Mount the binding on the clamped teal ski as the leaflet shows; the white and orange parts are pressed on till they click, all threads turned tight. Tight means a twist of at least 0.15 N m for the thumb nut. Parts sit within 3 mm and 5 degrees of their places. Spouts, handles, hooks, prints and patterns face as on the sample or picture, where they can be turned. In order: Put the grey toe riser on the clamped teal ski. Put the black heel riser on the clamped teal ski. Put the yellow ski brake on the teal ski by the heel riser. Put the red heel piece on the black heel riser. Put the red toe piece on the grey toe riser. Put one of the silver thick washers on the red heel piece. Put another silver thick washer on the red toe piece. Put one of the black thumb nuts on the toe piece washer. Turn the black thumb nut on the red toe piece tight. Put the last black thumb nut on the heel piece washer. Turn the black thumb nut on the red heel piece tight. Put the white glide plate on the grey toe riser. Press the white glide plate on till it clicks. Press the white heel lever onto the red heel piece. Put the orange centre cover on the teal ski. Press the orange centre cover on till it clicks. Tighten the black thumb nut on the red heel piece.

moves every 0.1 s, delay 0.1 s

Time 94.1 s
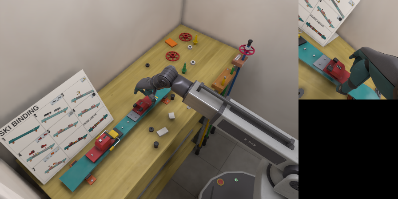C552 R494724426500600501420500560064t515492622i516603619m506539593r492531578l482532570e539679398

Rt500498500m501497494
hold
R502500501500499499500t500505500i500497501
R507500502500497500500t501509500i500494502
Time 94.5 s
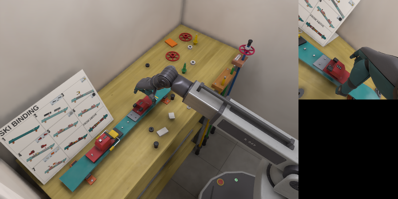C552 R494724426500600501420500560065t515490622i516603619m507536587r492531578l482532570e539679398

R515501503500494500500t500512500i499491502
R524503503500491500500t500510499i499490503
R534507505500488500500t500511492i500491498
R542511506499485500500t500511487i500491494
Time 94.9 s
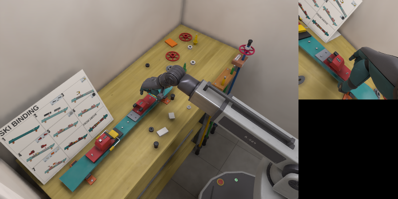C552 R502725427500600501414499551046t515504621i515593621m507536587r492531578l482532570e546680400

R546514507499483500500t500509487i500491488
R546516507500482500500i501491486
R546518506500482499500t501505496i501496493
R546519506499483499500t500501499i500498497
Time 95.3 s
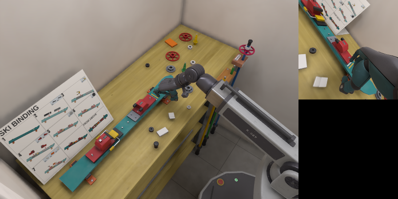C552 R525733430499600501403499525028t516515607i516580608m507536587r492531578l482532570e570687408

R546520507499483499500t500505499i500497500m500500499r500500499l501500500
R545521507500483499500t500501500i500499498m499500500r499500500l500500501
R541521506500484499500t500503499i500497499m500500499r500500499
R534520505500487499500t501507499i501493498m500499496r500499496l501500498
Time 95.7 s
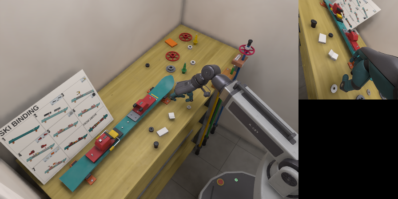C552 R543740432499600500400499503024t516518607i516579607m506536587r491531578l482532570e583692413

R525517505500491499500t501500500i500500499m500500501r500500499l500500501
R516512503499494499500t500497501m500500501r500500501
R508506502m500501502
R502503501500499499500t500498500
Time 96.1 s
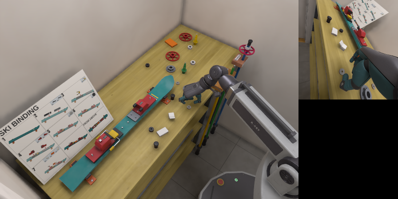C552 R553747433499600500401499490024t516518607i516578606m506536586r491531578l481532571e592698418

Rl501501500
hold
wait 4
R498503500t500503499i500498500
R498507500t501504498i501496500
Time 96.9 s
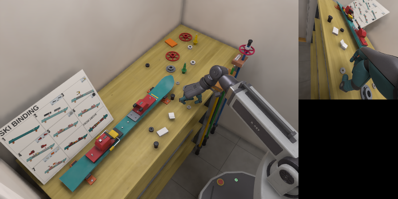C552 R553747433500600500401500490025t516518606i516578606m506536587r491531579l482532570e592698418

R498512500t501504498
R499516500t501504499i501495500
R499515500t500504499i500494499
R499513501t500504500
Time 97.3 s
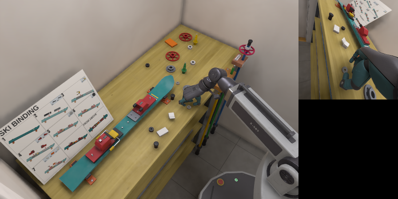C552 R553753433500600500401500490017t517523605i517573606m506536587r491531579l482532570e592703418

R499508501i500495500
R499504500t500502500i500495500
Rt500502500
Rt501503499i501495499
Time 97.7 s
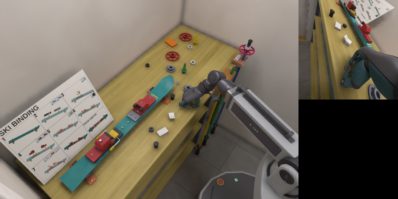C552 R553756433500600500401500490011t517526604i517568605m506536587r491531579l482532570e592705418

Rt501503499i501495499
Rt500503500i501495499
Rt500503500i501495499
Rt500503500i501495499
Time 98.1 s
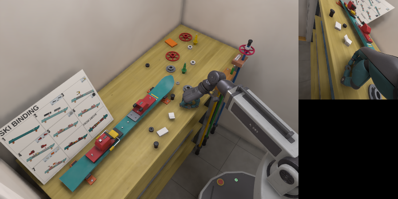C552 R553756433500600500401500490004t518530604i519562604m506536587r491531579l482532570e592705418

Rt500500499i500499499r500500499
Rt500502498i500498499m500498496r500499496l501499497
Rl501499496
Rt500504499i500496499m500498496r500499496
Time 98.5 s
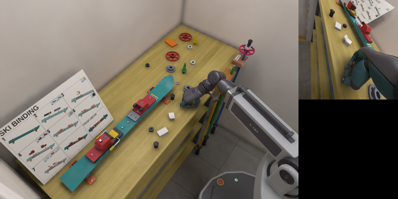C552 R553756433500600500401500490003t518530604i519560604m506536586r492531578l482532570e592705418

Rm500498496r500499496l501499496
Ri501496498m500498496r500499496l501499496
Rm500499496r500499496
Rm500499496r500499496l501500497
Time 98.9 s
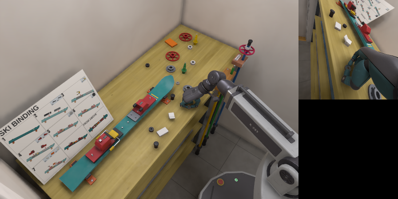C552 R553755433500600500401500490000t518532605i518561604m507533580r492530573l483531564e592705418

Rm500499496r500499496
R499500500
R498497500m500500497r500500497l500500499
R494492498
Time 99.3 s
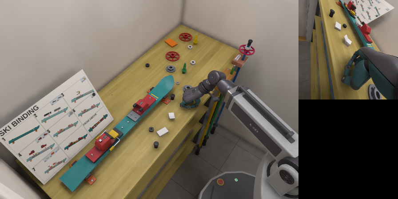C552 R553755433500600500401500490000t518532605i519561604m507532576r492529569l483531561e592705418

R489488494
R480484489500501500500
R472481484500502500500
R464480479500503500500
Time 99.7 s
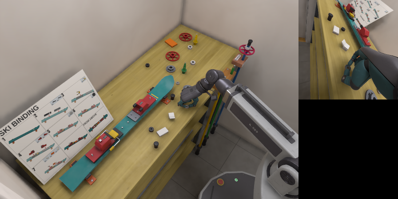C552 R546749430500600500400500491000t518532605i519561604m507533574r492529568l483531560e585699414

R459480476500503501500
R457481475501503503500r500501498
R457481474502503504500
R458481474503503505500
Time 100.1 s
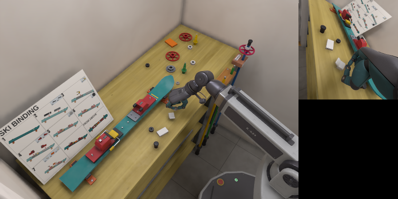C552 R529740419499600502400499495000t518532605i519561604m507533574r492529567l483531560e572692404

R458482473503503506500
R458482473503503509500
R458483473503503511500
R459484473503503512500
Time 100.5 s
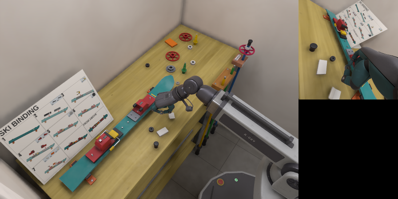C552 R512733409491599506400491499000t518532605i519561604m507533574r492530567l483531560e564689394

R459485473503502512500
R459485472503502514500
R458486472503503516500
R459488472502503516500
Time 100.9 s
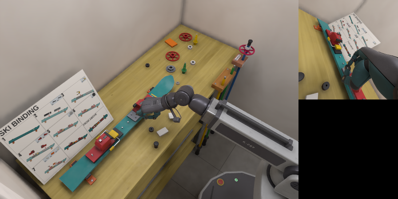C552 R491725396471595512404471502000t518532605i519561604m507533574r492530567l483531560e553689379

R459489472500502514500
R457490472498502509500
R456491472496502504500
R456493472495502499500
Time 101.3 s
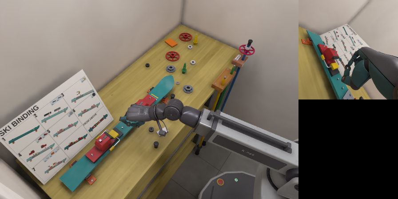C552 R472720383457589513410456506000t518532605i519561604m507533574r492530567l483531560e540690368

R456495472494503494500
R455500471494503489500
R456506472494503486500
R459515475495502485500
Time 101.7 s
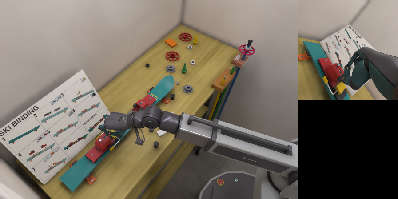C552 R456719371466594508407465512000t518532605i519561604m507533574r492530567l483531560e523685362

R464522478495502484500
R473527483496502484500
R481528488498501486500
R489522494499501490500
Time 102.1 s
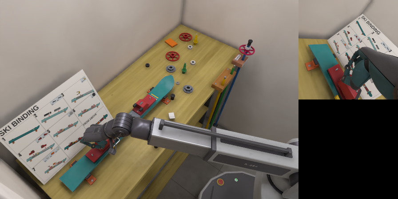C552 R441728361489599502402489518000t518532605i519561604m507533574r492530567l483531560e499684355

R495515498499500494500
R499507500499500497500
R500502501
hold
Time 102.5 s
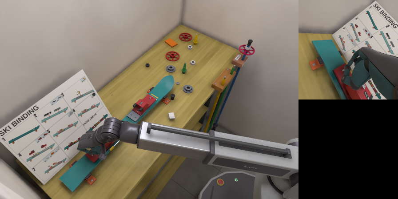C552 R438735359500600500402500518000t518532605i519561604m507533574r492530567l483531560e491687354

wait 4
R500499502
hold
hold
hold
Rt498502498
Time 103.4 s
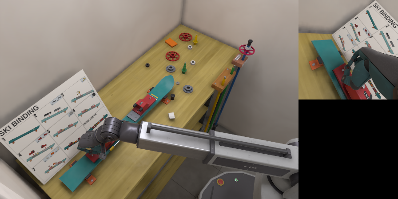C552 R438735359500600500402500518000t518532605i519561604m507533574r492530567l483531560e491687354

hold
hold
R501501500
R501503499
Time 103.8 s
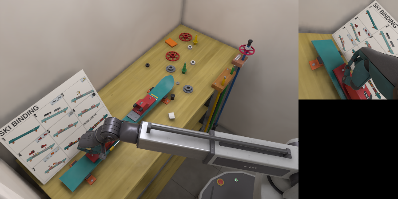C552 R438735359500600500402500518000t517532605i519561604m507533574r492530567l483531560e491687354

R501504499
R501504499
R501505500
R500505501
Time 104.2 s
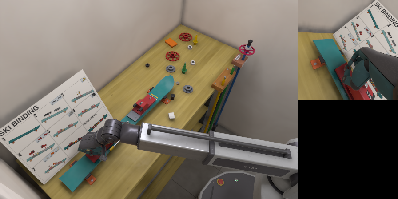C552 R439737359500600500402500518000t517532605i519561604m507533574r492530567l483531560e491689353

R500505501
R500505501
R500505501
R500506501
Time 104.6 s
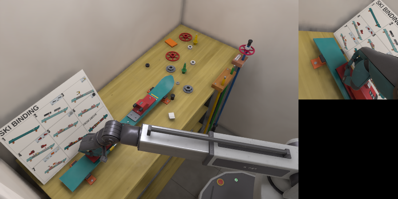C552 R439739359500600500402500518000t517532605i519561604m507533574r492530567l483531560e491690354

R500506501
R500505501
R500504501
hold
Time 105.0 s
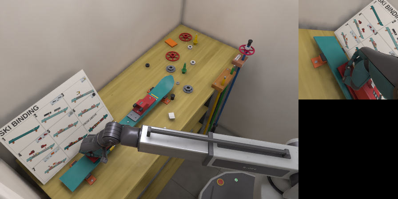C552 R439742359500600500402500518000t517532605i519561604m507533574r492530567l483531560e491693354

R500500501t501502498
hold
hold
hold
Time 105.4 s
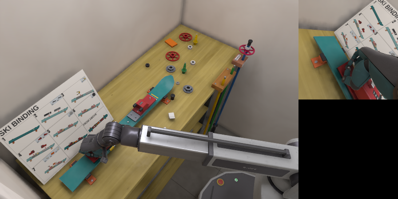C552 R439742359500600500402500518000t517532605i519561604m507533574r492530567l483531560e491693354

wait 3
R500501501t500501499i500498499
Rt500499500i500501500r500500501
R500500501r500500499
Rr500500499
R500498501t500498500i500502501r500500499
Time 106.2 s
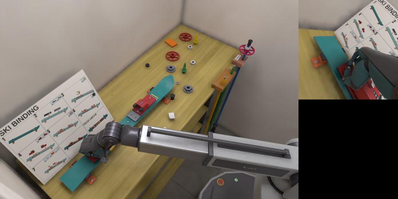C552 R439742359500600500402500518001t517532605i519562604m507533574r492530567l483531560e491693354

R500496501t500497500i500503501
R500493501t500494501i499506501m500501503r500500503l500500502
R501486502t499492501i498509501m500502508r499501506
R503477503500501501500t499491502i498510500m500503509r499501507l500501508
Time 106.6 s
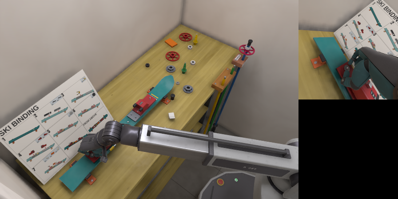C552 R439738359500600500402500518010t517525605i518568605m507533577r492530570l482530561e491690354

R507468507500503504500t499491501i498511500m500502508r499501507
R511461512501504507500t499495501m500502505r500501503l500501504
R518461519501506510500m500501503r500501503l500501502
R525464525501509513500i500501500m500501502l500501502
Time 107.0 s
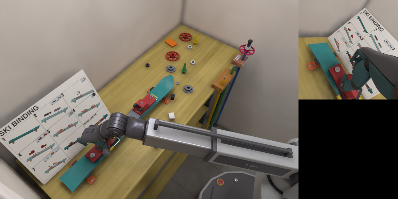C552 R442724362492600501403492523024t516518607i516578605m507536585r492531576l482531567e496681355

R531469531501511514500
R534476535502512514500l500501503
R535482538502512514500
R536486539502512513500
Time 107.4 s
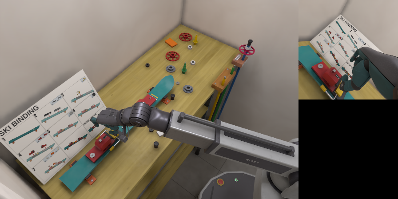C552 R455712376472596506412472538025t516517607i516579605m507536586r492532578l482532570e516676359

R536490540502512512500l500500501
R536492540502511511500
R536495541502511508500
R536496541501511506500
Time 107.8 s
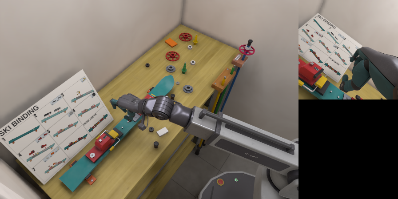C552 R473706395457589516427456552025t516517607i516579605m507536586r492532579l482532570e539680368

R535498541501511504500
R535499541501511502500
R534500542500511501500
R534501542500510500500
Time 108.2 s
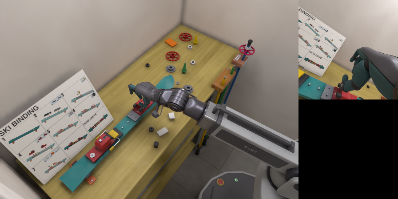C552 R488705413455587523439452563025t516517607i516579605m507536586r492532579l482532571e552681376

R534503542499510499500
R534504542499511498500
R533505542499511497500
R533506542498511497500
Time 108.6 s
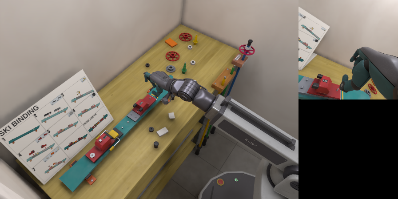C552 R504707431461588528448454572025t516517607i516579605m507536586r492532579l482532571e561682386

R533508542498511498500
R533510542499511498500
R533513542498511498500
R532515541497511497500
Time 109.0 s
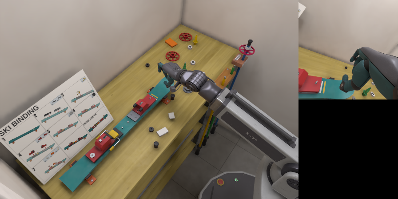C552 R517710447466589531458457580025t516517607i516579605m507536586r492532579l482532571e566683394

R530519540495511495500
R529522539493511494500
R527527537491511493500
R524533534489511492500
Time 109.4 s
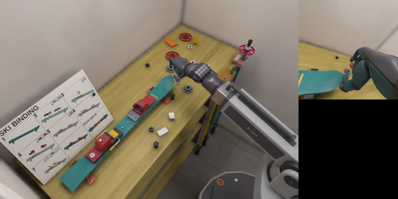C552 R531719463477593527469467589025t516517607i516579605m507536586r492532579l482532571e571685406

R519539528488510491500
R515543523488508490500
R510542517488506490500
R505537511488504491500
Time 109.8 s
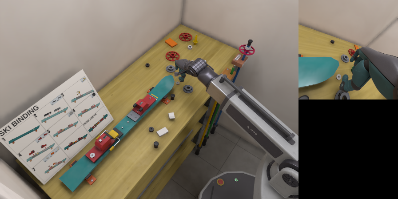C552 R540736474492599512478487597025t516517607i516579605m507536586r492532579l482532571e570692421

R502527506491502494500
R500517503495501496500
R500508501
R499502500499500499500
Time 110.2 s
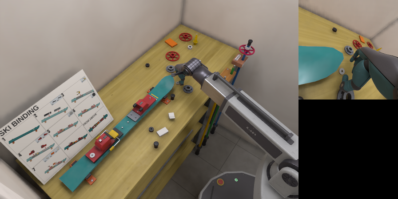C552 R542747476500600500481500598025t516517607i516579605m507536586r492532579l482532571e566697429

hold
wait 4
R499501499
hold
hold
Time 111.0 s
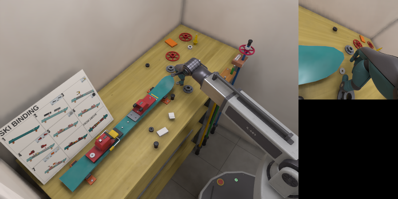C552 R542747476500600500481500598025t516517607i516579605m507536586r492532579l482532571e565698429

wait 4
R499503501t501503498i500497500
R499507501t501504498i500496500
R499512500t501504498i501495500
R499515500t501504499i501495500
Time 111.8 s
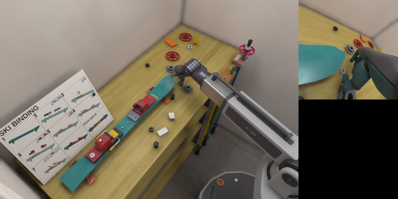C552 R541749476500600500481500598022t516520605i516577605m507536586r492532579l482532571e565699430

R499515500t501505499i501495500
R500513500i500495500
R500508500t500503500i500495500
R499504501t500502500i500495500
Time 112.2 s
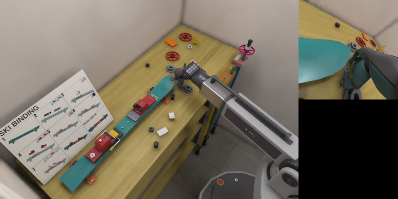C552 R542755476500600500481500598013t517525604i517570605m507536586r492532579l482532571e565705429

R499502500t500502500i501495499
Rt500503500i501495499
Rt500503500i501495499
Rt500503499i500495499
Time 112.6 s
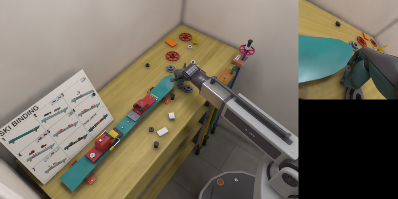C552 R541756476500600500481500598008t517528604i518564605m507536586r492532579l482532571e565705429

Rt500503499i500495499
Rt500499500i500499500
Rt500502499i500498499m500499499r500499498l501500499
Rm500498496r500499496l501499496
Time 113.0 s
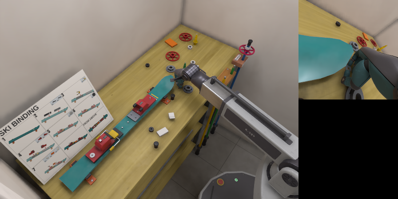C552 R541756476500600500481500598003t517530604i519560604m507536586r492532579l482532571e565705429

Rt501504498i501496498
Rm500498496r500499496l501499496
Rm500498496r500499496l501499496
Rt499503498m500498496r500499496
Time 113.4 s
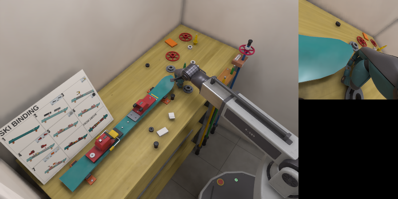C552 R541756476500600500481500598001t518531604i519560604m507534582r492531575l483531566e565705429

Rm500499496r500499496l501500497
Rm500499496r500499496l501500497
hold
R499499501t499502498m500500497r500500496
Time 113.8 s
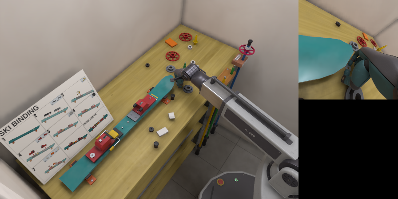C552 R541756476500600500481500598000t518532604i519561604m507533577r492529571l483531562e565705429

R500496501
R501490499
R502482497501499500500
R505473492503497502500
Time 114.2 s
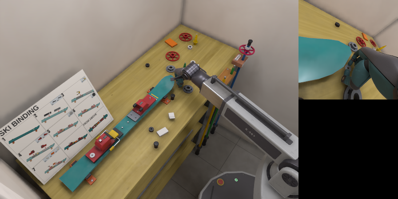C552 R542753476500600500481500598000t518532604i519561604m507533575r492529568l483530560e566701429

R507467486506495504500
R505464480509492506500
R499465476510489506500
R487471473510487506500
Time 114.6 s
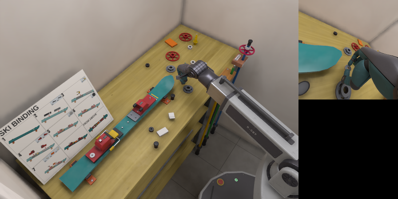C552 R544740470494599508474491596000t518532604i519561604m507533575r492529568l483530560e573694421

R475478473509487506500
R464487474507487505500
R458493475505488503500
R455497474501489500500
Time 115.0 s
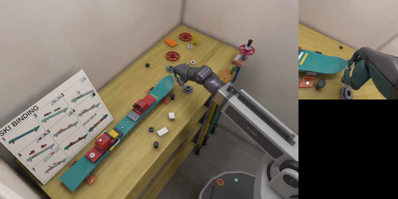C552 R534729459484597520457475587000t518532604i519561604m507533575r492529568l483530560e573691408

R455500473497491497500
R456504473493492495500
R458508473491492492500
R464510475491493490500
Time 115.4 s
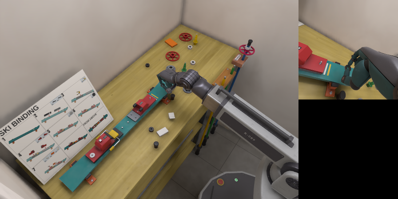C552 R513730446486598513443482580000t518532604i519561604m507533575r492529568l483530560e555689403

R471511479491495490500
R481510486493497493500
R489508493496498495500
R496504497
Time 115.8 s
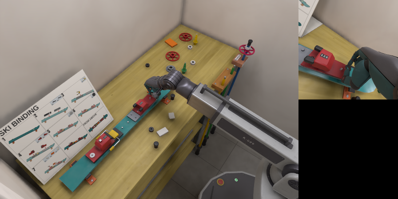C552 R503734438498600502437497578000t518532604i519561604m507533575r492529568l483530560e544688403

R499501500499500499500
R500500500499500500500
hold
hold
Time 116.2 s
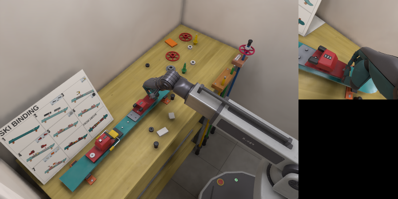C552 R502735437500600500436500577000t518532604i519561604m507533575r492529568l483530560e542688403

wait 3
R499501501
R498504501
R498506501
R499506500
